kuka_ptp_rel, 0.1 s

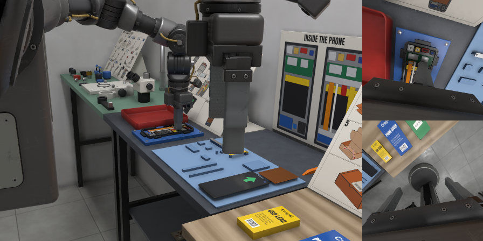R joints 162 5 -146 144 -16 23 -137, 319 -160 1061, 0 0 -100, -31 -95 1, 110. L joints 94 56 -119 74 -67 9 -64, 521 547 812, 0 0 -100, 13 -99 0, 0. Torso joints 698. Base. Camera 136 -508 1188, 34 89 -30, 94 -35 1

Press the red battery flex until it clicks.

R: PTP_REL {A1 -1.02, A2 -0.52, A3 -0.06, A4 -0.02, A5 0.01, A6 -1.04, A7 0.11}
L: PTP_REL {A1 -0.12, A2 -1.97, A3 -0.44, A4 0.71, A5 0.67, A6 0.04, A7 2.68}
L: GRIP(15.0)
SET_torso({t1 5.1})
